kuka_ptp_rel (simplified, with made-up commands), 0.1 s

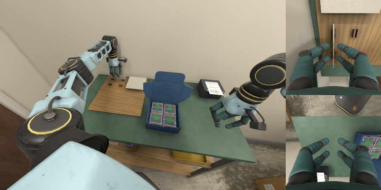R joints 96 25 -83 95 96 -99 -50, 457 -53 165, 0 0 -100, -51 86 0, 19, tips 19 -18 131, 19 18 131, -19 18 131, -19 -18 131. L joints 73 62 -61 44 75 -93 9, 493 603 65, 0 0 -100, -86 -50 0, 18, tips 19 17 131, 19 -17 131, -19 -17 131, -19 17 131. Torso joints 670. Base. Head 39 47. Camera 116 53 520, 53 43 -73, 63 -78 0

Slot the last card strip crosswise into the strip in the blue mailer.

R: GRIP(19.4)
L: PTP_REL {A1 -0.31, A2 -0.04, A3 0.07, A4 -0.08, A5 0.05, A6 0.27, A7 -0.05}
L: GRIP(17.7)
